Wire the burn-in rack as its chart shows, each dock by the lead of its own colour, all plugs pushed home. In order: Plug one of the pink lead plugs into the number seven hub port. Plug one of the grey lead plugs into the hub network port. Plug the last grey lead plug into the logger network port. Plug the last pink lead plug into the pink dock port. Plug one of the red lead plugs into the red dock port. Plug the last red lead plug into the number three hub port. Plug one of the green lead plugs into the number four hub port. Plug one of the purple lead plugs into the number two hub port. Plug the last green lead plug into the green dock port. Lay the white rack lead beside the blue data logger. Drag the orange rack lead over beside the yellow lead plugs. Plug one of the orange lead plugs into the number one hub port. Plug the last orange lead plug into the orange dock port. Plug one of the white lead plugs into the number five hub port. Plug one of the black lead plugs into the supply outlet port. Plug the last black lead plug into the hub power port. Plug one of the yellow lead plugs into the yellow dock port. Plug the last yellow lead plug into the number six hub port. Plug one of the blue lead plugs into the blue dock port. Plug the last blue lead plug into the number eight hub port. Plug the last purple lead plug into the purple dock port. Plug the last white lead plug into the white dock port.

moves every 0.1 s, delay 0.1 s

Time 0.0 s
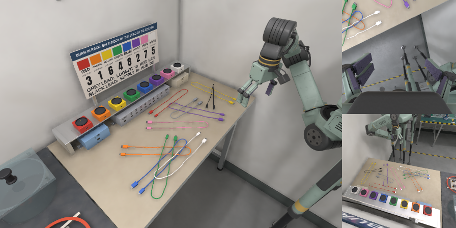C542 R576610392500600500590500544120e632593448

hold
B501502502
B505506507
B511513513
B516520520
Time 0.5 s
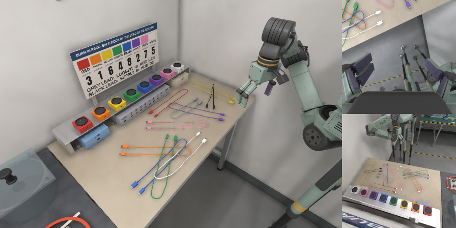C542 R575610391500600500589500545120e630593448

B520526526
B524532532
B528537537
B530539539
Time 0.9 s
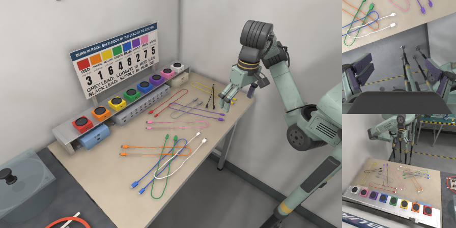C542 R554610385500600500585500552120e608593446

B532542542
B532544544
B532544544
B532543543
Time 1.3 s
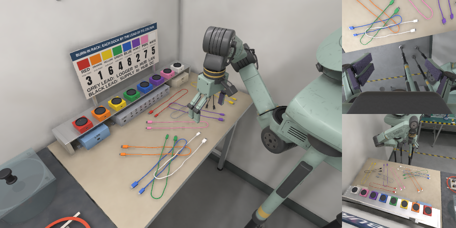C542 R529610375500600500579500561120e573593441

B530540540
B528537538
B525532534
B521527528
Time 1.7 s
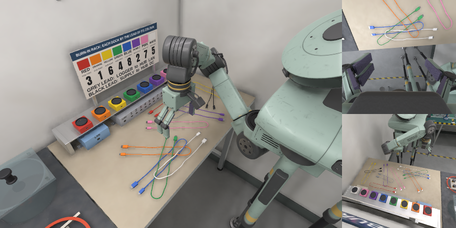C542 R500611358500600500570500571120e539593431

B516521521
B511515515
B506508509
hold
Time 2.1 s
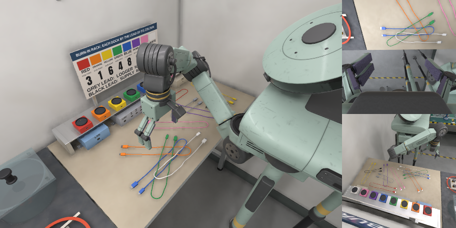C542 R489611350500600500566500575120e520593423

hold
hold
hold
hold
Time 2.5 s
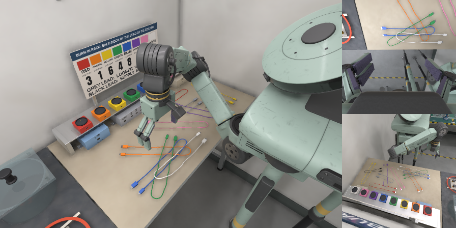C542 R489610350500600500566500575120e519593423

R500504510500499500460
R499509521500499500460e511509516
R497515531500498500460e517513523
R496518536500498500460e520516526
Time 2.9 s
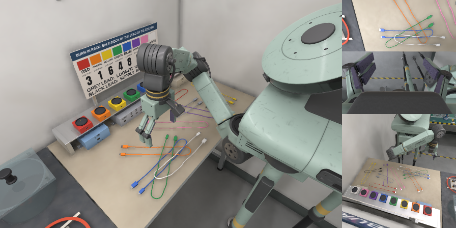C542 R488613356500600500565500576109e521595426

R497520540500498500460e523519527
R498520542500497500460e526519526
R499520542500497500460e527519524
R498520541501497500460e526518521
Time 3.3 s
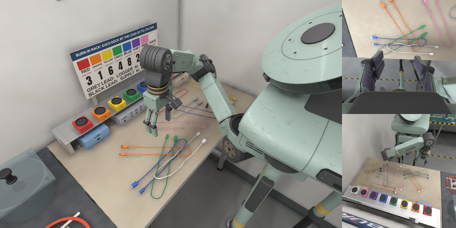C542 R488621373500600499562501579072e530603437

R496519540501498500500e531511517
R496518539501498500500e539499512
R497518540501497500500e539499510
R498518541500497500500e536502509
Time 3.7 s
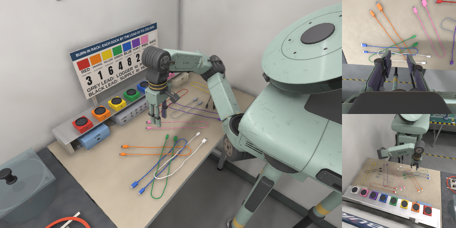C542 R486630389500600500559500581036e544608445

R497519541500498500500e530507508
R496520540500498500500e527505506
R496516532500498500500e523500502
R498510523
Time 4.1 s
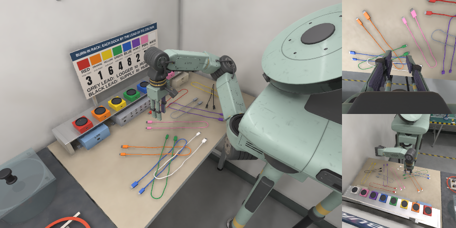C542 R485638406501600499556500583036e557610448

R499504511501499501500
R500501504
hold
hold
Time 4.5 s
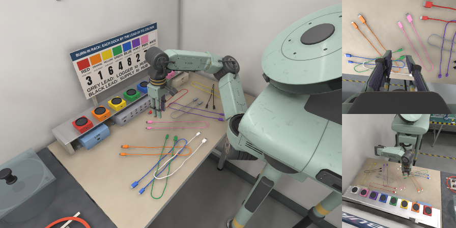C542 R485640411500600500555500584036e561610448

hold
R500501499
R500501496498501500500e501497500
R500502493496501499500
R501503490494501499500e502500500
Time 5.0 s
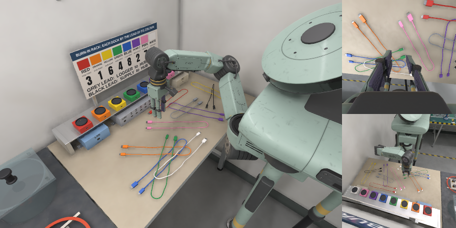C542 R485640410500600499555501583036e561610448

R501505486492502499500
R502504483490503499500e505502500
R501504479487504499500e505501501
R502503476485505498500e506501501
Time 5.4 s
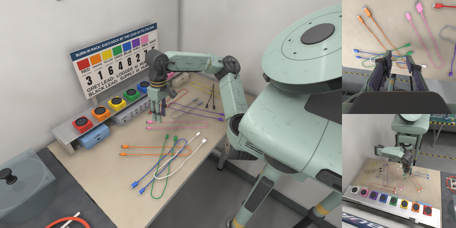C542 R485642403501599486558511580036e562610448

R502501473483506498500e506503502
R502499470481507497500e507504502
R502496467479509496500e507505502
R501492466477510495500e508505502
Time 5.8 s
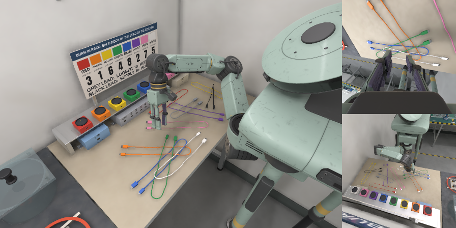C542 R486642391502592461566528570036e564611449

R499488465475512494500e509506502
R497482466473514492500e509506502
R495477467471516490500e510507502
R491471471469518489500e511507503
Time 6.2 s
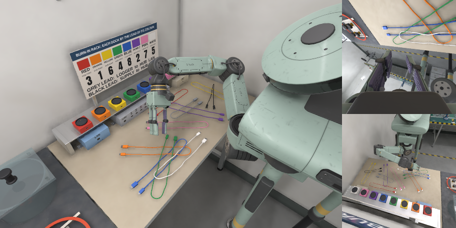C542 R485636377500572431580541543036e568613449

R487467477468519487500e512508503
R483462484467521484500e512508502
R478461492466522482500e513508502
R471459501464524479500e513508502
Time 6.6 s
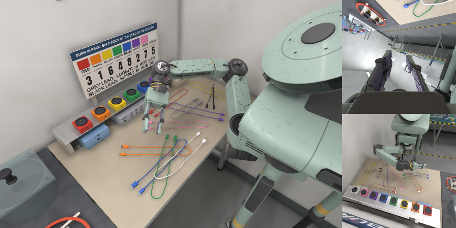C542 R479622368487536407594533500036e572615450

R466461512464524477500e513509501
R462466524462525474500e514510501
R459474536461525472500e516509501
R458483545460525468500e516508500
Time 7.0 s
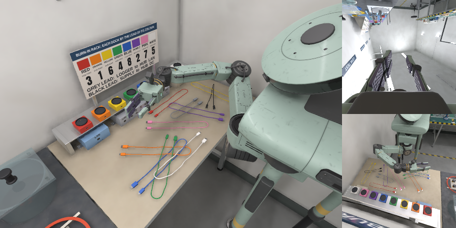C542 R467608372464499407593496464036e577617450

R459494550458524462500
R467503543456519457500e517503498
R478507529455512456500
R488506512458506460500
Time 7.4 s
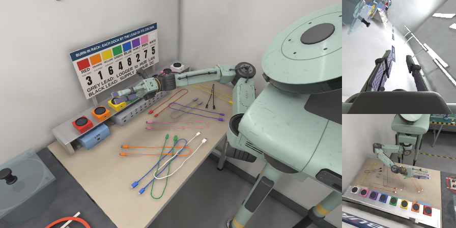C542 R450605393427479435552422466036e583619450

R494505501461503464500e509492495
R497505495462502465500e508492495
R499508494462502466500
R499511493462503467500e506489495
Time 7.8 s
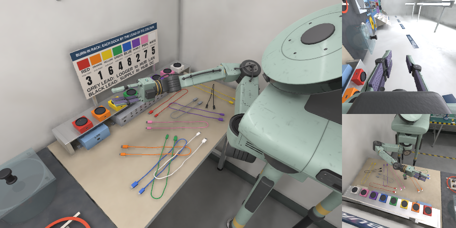C542 R447607393415488449503402519036e587615447

R499515492463505467500
R496522492463509464500
R493529493468512463500e491488497
R491533496478514465500e484480495
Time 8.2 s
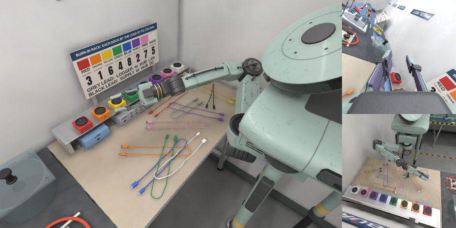C542 R446615390409507460465435568036e588612446

R491533499488514468500e479481496
R495533502494513470500e476488499
R499534509497512471500e477491499
R505532516498511471500e480494500
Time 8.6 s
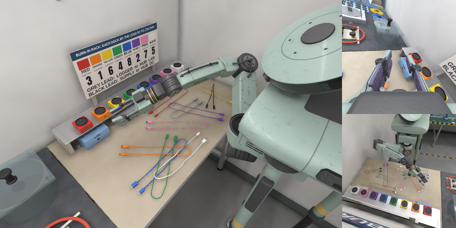C542 R443629390413542474459467585036e579606445

R511530525498511471500e485496500
R516526532499512473500e490498500
R519522537500514476500e494500501
R523518540500515478500e496501501
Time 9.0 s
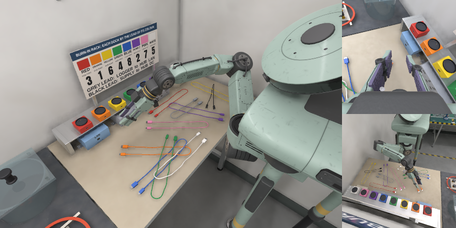C542 R449641401433572485464486592036e573605445

R525514539500514479500e498501501
R527512536501513480500e498501501
R528510533501513481500e497501501
R528507529500512482500e498501500
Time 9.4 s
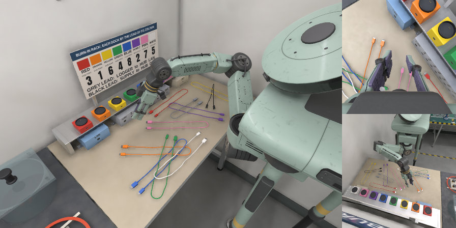C542 R458646414452588494478494597036e573606446

R528505526500511483500e498501500
R527503522500509484500e498501500
R525501519500508486500e498501501
R524500517500507487500e498501501
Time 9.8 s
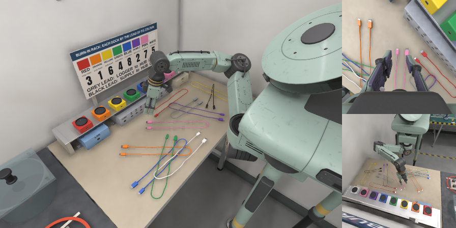C542 R470648425474597499492499600036e572607446

R521499515500506488500e498501501
R519499512500506490500
R516499510501505492500e499500500
R514499508501504493500
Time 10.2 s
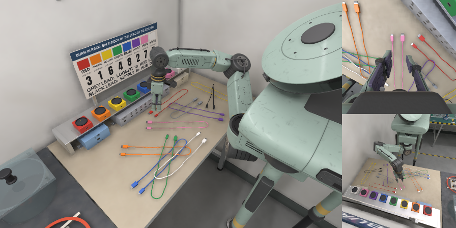C542 R480648430491600500501501600036e572607447

R510499506500502494500
R507499504500502496500e498501501
R504499502500501497500
hold
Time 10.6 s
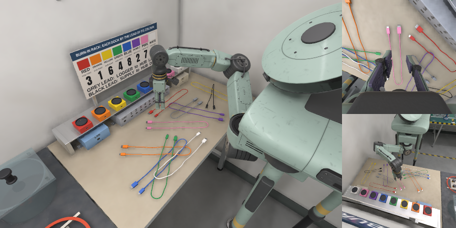C542 R485647433499600500506500600036e572607447

hold
R496508500500500500495
R491518500500499500500
R485528501500498500500
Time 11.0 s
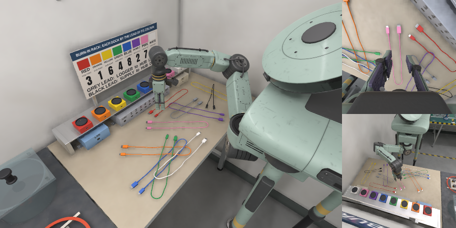C542 R484649433500600500506500600033e571608447

R481535501500497500500e486515506
R479538501500497501500
R480537502500498501500
R484530502
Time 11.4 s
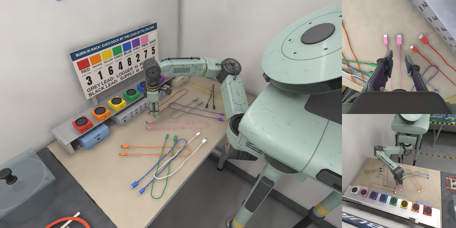C542 R476664434500600500502500600031e565614450

R489522501500499500500e491508502
R495511501
hold
R500500500
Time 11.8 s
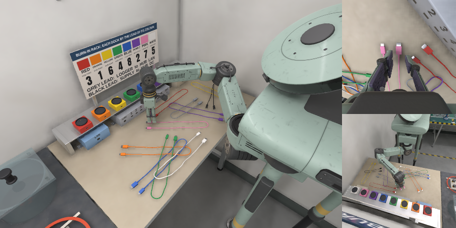C542 R472672434501600500501500600031e560619451

R500500500
hold
R499503500
R499506500500499501500
R499510500
